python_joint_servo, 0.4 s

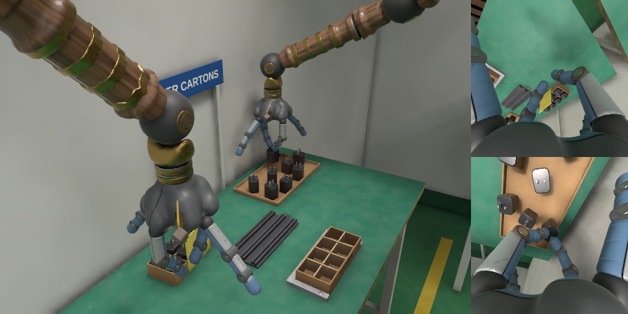R joints 22 65 -104 49 78 -63 39, 801 -193 99, 0 0 -100, 99 -11 0, 8, tips 0 -14 178, 138 0 164, 0 14 178, -138 0 164. L joints 70 97 -147 130 51 -44 1, 370 399 199, 0 -2 -100, -30 95 -2, 16, tips 0 18 179, 146 0 158, 0 -17 179, -146 0 157. Torso joints 599. Camera -131 642 682, 73 -52 -45, -60 -80 -4
right.servo_j([0.392, 1.131, -1.821, 0.857, 1.369, -1.103, 0.680])
right.gripper.move(0.008)
right.move_thumb(0.000, -0.014, 0.178)
right.move_index(0.138, 0.000, 0.164)
right.move_middle(0.000, 0.014, 0.178)
right.move_ring(-0.138, 0.000, 0.164)
left.servo_j([1.222, 1.688, -2.558, 2.271, 0.887, -0.766, 0.011])
left.gripper.move(0.016)
left.move_thumb(0.000, 0.018, 0.179)
left.move_index(0.146, 0.000, 0.158)
left.move_middle(0.000, -0.017, 0.179)
left.move_ring(-0.146, 0.000, 0.157)
torso.move(0.599)

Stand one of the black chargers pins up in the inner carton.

right.servo_j([0.506, 1.201, -1.894, 1.188, 1.325, -1.148, 0.885])
right.gripper.move(0.000)
right.move_thumb(0.000, -0.002, 0.171)
right.move_index(0.126, 0.000, 0.172)
right.move_middle(0.000, -0.005, 0.167)
right.move_ring(-0.126, 0.000, 0.172)
left.servo_j([1.222, 1.685, -2.559, 2.268, 0.886, -0.765, 0.011])
left.move_thumb(0.000, 0.019, 0.178)
left.move_index(0.145, 0.000, 0.158)
left.move_middle(0.000, -0.018, 0.178)
left.move_ring(-0.145, 0.000, 0.158)
torso.move(0.601)
